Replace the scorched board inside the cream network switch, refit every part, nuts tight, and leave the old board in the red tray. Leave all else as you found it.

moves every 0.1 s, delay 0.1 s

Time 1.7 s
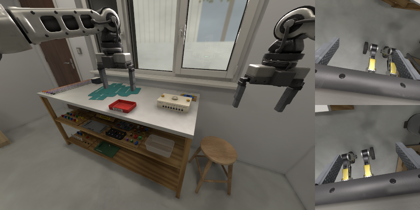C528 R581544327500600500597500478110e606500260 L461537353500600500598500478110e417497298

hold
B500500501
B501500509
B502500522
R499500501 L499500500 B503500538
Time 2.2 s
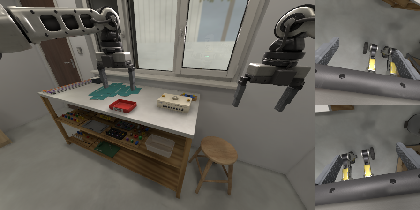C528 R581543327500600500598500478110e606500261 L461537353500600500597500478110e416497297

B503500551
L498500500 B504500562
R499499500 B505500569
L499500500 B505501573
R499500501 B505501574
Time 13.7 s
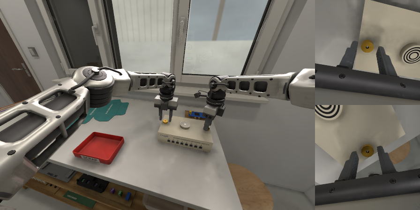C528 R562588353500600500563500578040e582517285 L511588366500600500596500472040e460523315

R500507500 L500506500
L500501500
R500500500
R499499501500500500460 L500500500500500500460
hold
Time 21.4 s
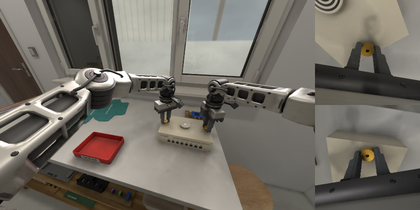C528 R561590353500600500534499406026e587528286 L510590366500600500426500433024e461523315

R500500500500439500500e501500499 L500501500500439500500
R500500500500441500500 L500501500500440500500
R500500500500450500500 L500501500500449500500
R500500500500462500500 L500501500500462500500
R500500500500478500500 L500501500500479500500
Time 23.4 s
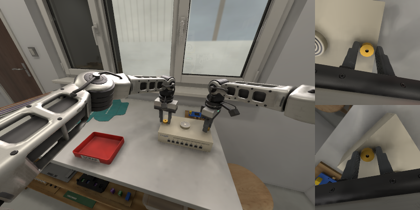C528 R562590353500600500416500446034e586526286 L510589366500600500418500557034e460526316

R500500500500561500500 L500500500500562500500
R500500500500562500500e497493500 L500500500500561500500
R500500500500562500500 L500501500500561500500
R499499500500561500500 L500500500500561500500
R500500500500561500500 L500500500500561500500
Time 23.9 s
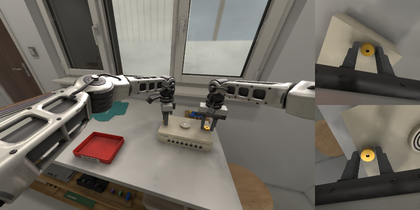C528 R561589353500600500415500552034e585523286 L510590366500600500516500599034e459528316

R500500500500561500500 L500500500500562500500
R500500500500562500500 L500500500500562500500
R500499500500562500500 L500500500500561500500
R500500500500561500500 L500500500500561500500e499498499
R500500500500559500500e494491501 L500500500500560500500
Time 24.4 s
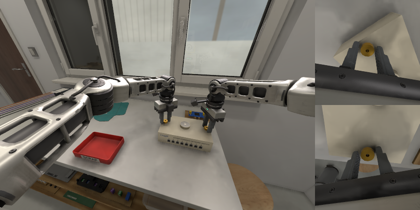C528 R562589353500600500510500599034e584520286 L510590366500600500596500529034e459529316

R500500500500550500500 L500499500500550500500
R500499500500534500483 L500500500500534500483
R500501500500496500500 L500500500500496500500
R500500500500460500500 L500500500500460500500
R500500500500442500500 L500500500500442500500
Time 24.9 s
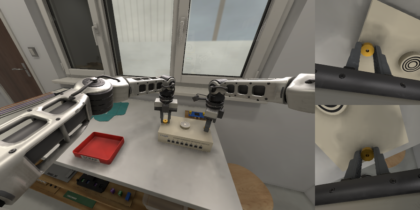C528 R561590353500600500532500595025e583519286 L510589366500600500600500507025e459529316

R500500500500439500500 L500500500500439500500
R500500500500439500500 L500500500500438500500
R500500500500438500500 L500500500500438500500
R500500500500438500500 L500500500500439500500
R500500500500439500500 L500500500500439500500
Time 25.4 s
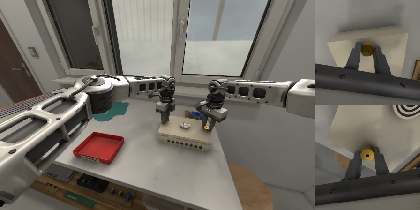C528 R562589353500600500429500570025e585523286 L510589366500600500538500593025e459528316

R500500500500439500500 L500500500500438500500
R500500500500438500500 L500501500500438500500
R500500500500438500500 L500501500500439500500e501494498
R500500500500439500500 L500501500500439500500
R500500500500439500500 L500501500500438500500
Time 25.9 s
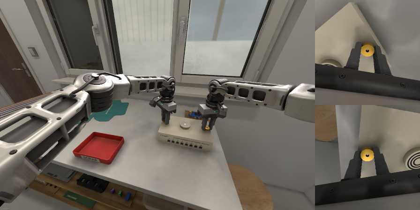C528 R561589353500600500406500467025e586526286 L510589366500600500433500574025e460526316

R500500500500438500500e500501500 L500501500500438500500
R500500500500438500500 L500501501500439500500
R501500500500439500500 L500501501500439500500
R501500500500439500500 L500501501500438500500
R501501500500438500500 L500501501500438500500
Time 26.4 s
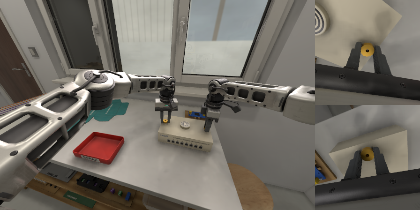C528 R561589353500600500489500401025e586527286 L511589366500600500404500472025e461524316

R501501500500438500500 L500501501500438500500
R501501500500439500500 L500501500500439500500
R501501500500439500500 L500501500500439500500e502493498
R501501500500440500500 L499501500500440500500
R501501500500450500500 L500501500500449500500
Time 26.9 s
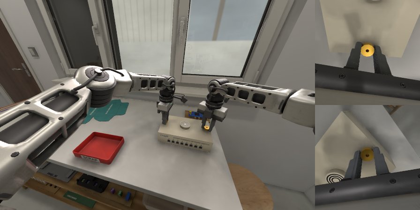C528 R561589353500600500585500447025e587529286 L511589366500600500483500401025e462522315

R501501500500466500510 L500501500500466500510
R501501500500504500509 L500501500500504500509
R500501500500540500500e499494499 L500500500500540500500
R499499501500558500500 L500500500500558500500
R499499500500561500500 L500499500500561500500
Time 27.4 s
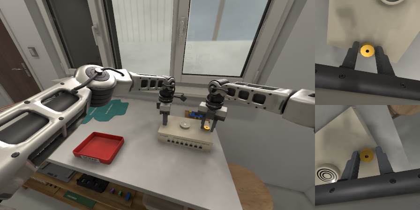C528 R562590353500600500571499430034e587528286 L511589366500600500463500407034e461522315

R499500500500561500500 L500500501500562500500
R500500500501561500500 L500500500500562500500
R500499500501561500500 L500500500500561500500
R500499500500562500500 L500500500500561500500
R500500500500562500500 L500500500500561500500
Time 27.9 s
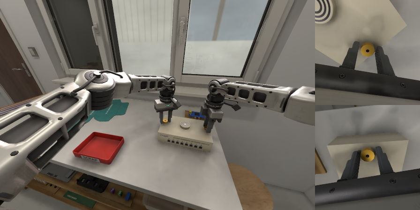C528 R562589353500600500468500405034e587527286 L511589366500600500400500493034e461525316

R499501500500561500500 L499500500500562500500
R500500500500561500500e498494500 L500500500500562499500e498500500
R500499500500562500500 L500500500500561499500
R500499500500562500500 L501499500500561500500
R500501500500561500500 L500500500501562500500
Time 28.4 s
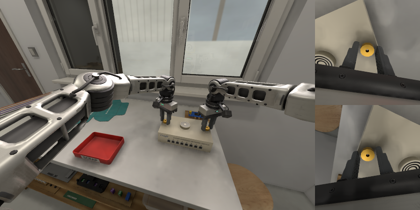C528 R562589353500600500401500488034e586524286 L510589366500600500451500587034e460526316

R500500500500561500500 L500500500500562500500
R500500500500561500500 L500500500500561500500
R500500500500561500500 L500500500500561500500
R500500500500562500500e496492500 L500500500500561500500
R500500500500562500500 L499500501500561500500
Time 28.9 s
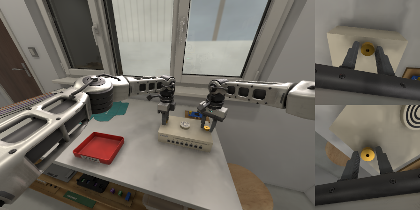C528 R562589353500600500446500584034e585522286 L510589366500600500557500582034e459528316

R500499500500561500500 L500500500500562500500
R500500500500561500500 L500500500500562500500
R500500500500560500500 L500500499500560500500
R500500500500550500500 L500500500500550500500
R500500500500538500500 L500500500500537500500
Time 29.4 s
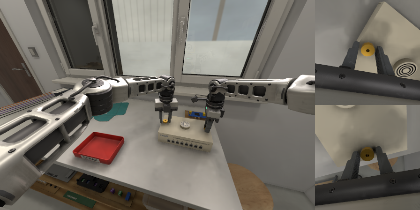C528 R562589353500600501547500588034e583519286 L510589366500600500600500490034e458530317

R500500500500521500500 L501500500500521500500
hold
R500500500500501500500
R500500500
hold
R500500500500496500483 L500500500500496500483
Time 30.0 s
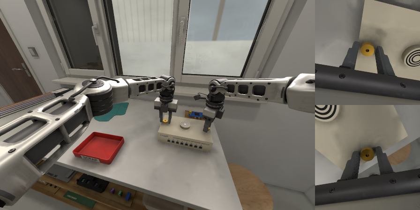C528 R562589353500600501563500578034e583518286 L511589366500600500596500472034e458530317

R500500500500476500500 L500500500500476500500e500496499
R500500500500454500500 L500500500500454500500
R500500500500443500500 L500500500500443500500
R500500500500440500500 L500500500500441500500
R500500500500440500500 L500500500500440500500
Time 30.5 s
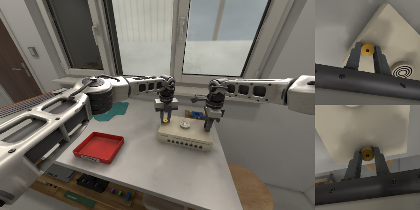C528 R561589353500600500502500600025e585521285 L511589366500600500593500537025e459528316

R500500500500440500500 L500499500500440500500
R500499500500440500500e501502500 L500499500500440500500
R500499500500441500500 L500499500500440500500
R500499500500441499500 L500499500500441500500
R500499500500440500500 L500499500500441500500e503494499
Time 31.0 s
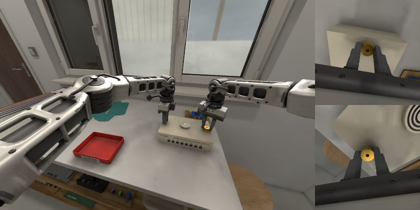C528 R561589353500600500412500548025e585523286 L510589366500600500510500599025e459527316

R500499500500440500500 L500499500500440500500
R500499500500440500500 L500499500500440500500
R500499500500441500500 L500499500500440500500
R500499500500441500500 L500499500500440500500
R500499500500440500500 L500499500500441500500
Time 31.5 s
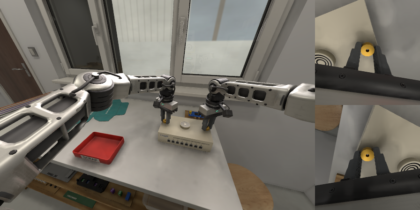C528 R561589353500600500417500445025e586526286 L510589366500600500416500555025e460525316

R500499500500440500500 L500499500500441500500
R500499500500440500500 L500499500500440500500
R500499500500440500500e500500500 L500499500500440500500
R500499500500440500500 L500499500500440500500
R500499500500441500500 L500499500500440500500e502494498
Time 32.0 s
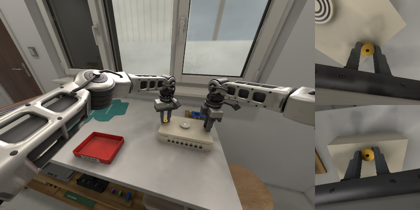C528 R561589353500600500511500401025e587527286 L511589366500600500412500452025e461524315

R500500500500441500500 L500500500500441500500
R500500500500440500500 L500499500500441500500
R500500500500440500500 L500500500500441500500
R500500500500442500500 L500500500500442500500
R500500500500452500500 L500500500500451500500
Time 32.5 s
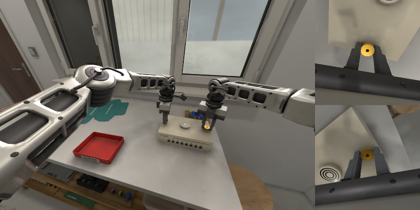C528 R561589353500600500593500463025e588529286 L510589366500600500502500400025e462521315

R500500500500464500500 L500499500500463500500
R500497500500479500500 L500497500500480500500
R500495500 L500495500500493500500
hold
hold
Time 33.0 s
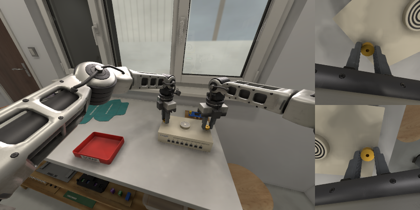C528 R561587353500600500600500508025e588529286 L510587366500600500545500411025e462520314

hold
R501492497 L499494500
R501484492500504500500 L497488501500502500500
R502485481500519500500e517484489 L490486503500512500500
R502491469500536500500 L482489505500523500500
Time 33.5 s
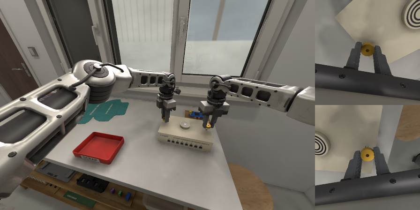C528 R562583351500600501600500502025e591525283 L510584367500600500542500409025e461518314

R504497459500546500500 L474494506500532500500
R504499453500551500500 L471499508500538500500e478498502
R504501452499553500500 L472507508500536500500e481501502
R504504455499551500500 L477514506500529500500
R503514466500538501500 L486524504500518500500
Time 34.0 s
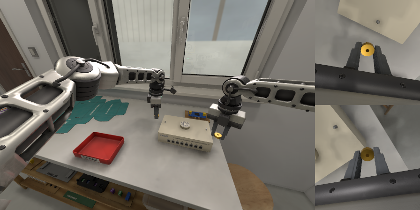C528 R564582328501600500566500425025e608520269 L496584370500600500485500401025e450518315

R502527478500522500500 L494531502
R501538490499510500500 L498537501
R500543497 L500537500
R500539500e499515505 L500531500
R500531500e498512505 L500522500
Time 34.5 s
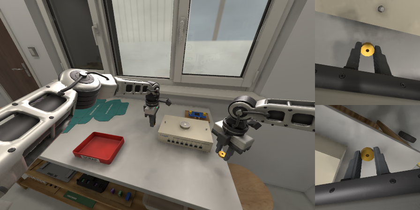C528 R565599320501600499541499409025e611527268 L493601371500600500474500403025e450527317

R500518500e499505502 L500512500
R500508500e500502500 L501506500
hold
hold
hold
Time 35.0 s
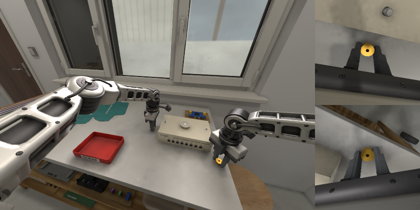C528 R565606320501600500542500409025e610528269 L493606371500600500474500403025e450529317

R500500500500500500510 L500500500500500500510
hold
hold
hold
R500496500
R500488500 L500497500
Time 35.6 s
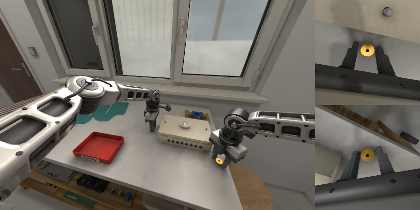C528 R565605320501600500542499409035e610528269 L493606371500600500474500403035e450529317

R500474500 L500493500
R500460500 L500488500
R499455501500502500500 L500484500
R496460504500506500500 L500479500
R494471509500517500500 L500476500
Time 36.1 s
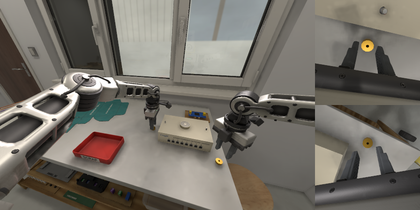C528 R564587321501600500538500407035e611521267 L493599371500600500474500403035e450525317

R491484513500535500500e488488509 L500476500
R489493515500548500534e485490512 L499478500
R488498518500553500500e483493514 L499482500
R487500520501555500500e481494515 L499487500
R486500520501555500500 L499492501499500498500
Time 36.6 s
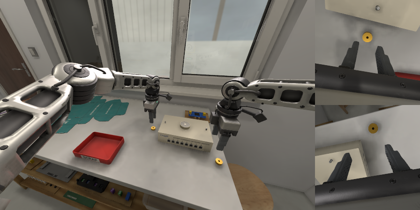C528 R558582329501600500458500409069e602516273 L493589371500600500474500403035e449520316

R486500519500555500500 L499495501499500496500
R486500519500555501500 L499497500498500494500
R486501520501554500500 L501499499498500492500
R486501520501554500500 L501500500497500491500
R485500520500555500500 L501499500497500491540
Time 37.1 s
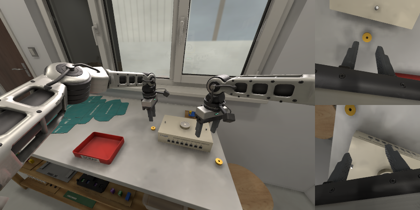C528 R551583339500600500401500486069e591516281 L493587371512599497474500403035e444521316

R486500520500555500500e474498512 L500499500498500491500
R486500519500555500500e473497511 L501499499498500491500
R486499519501554500500 L500499500497500491500
R486500520501554500500 L501499500497500491500
R487501520500555500500 L500499500497500491500
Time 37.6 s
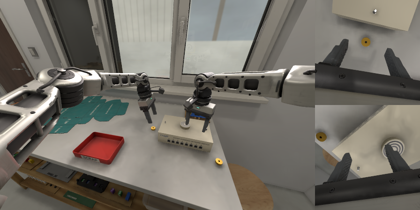C528 R543582350500600500435500576069e577516287 L493586371528596492474500403075e438524316

R486500520500555500500 L501499500498500491500
R487500519500554500500 L500499501498500491500
R488500517500547500500 L501499500498500492500
R491501512500535500500 L499499500498500493500
R494500508500522500500 L500499500498500495500
